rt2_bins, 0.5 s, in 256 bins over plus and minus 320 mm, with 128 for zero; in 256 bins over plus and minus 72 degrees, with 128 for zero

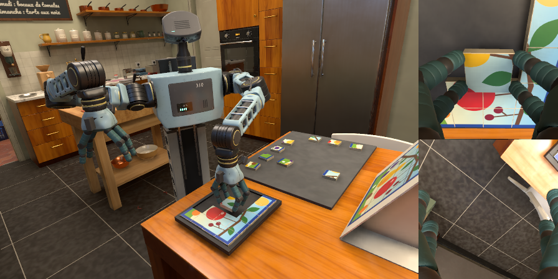R 451 -362 261, 0 0 -100, 43 91 0, 112, tips 19 -66 131, 19 66 131, -19 66 131, -19 -66 131. L 543 -38 56, 0 1 -100, 91 42 0, 45, tips 19 31 131, 19 -30 131, -19 -30 131, -19 31 131. Base. Camera 1146 -302 526, -88 31 -36, 36 93 -9

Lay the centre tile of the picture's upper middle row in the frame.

0 128 128 128 128 128 128 0 128 128 128 128 128 128 128 128 128 128 128 128 128 127 121 128 127 128 187 128 129 128 128 125 129 128 125 129 128 131 129 128 128 128
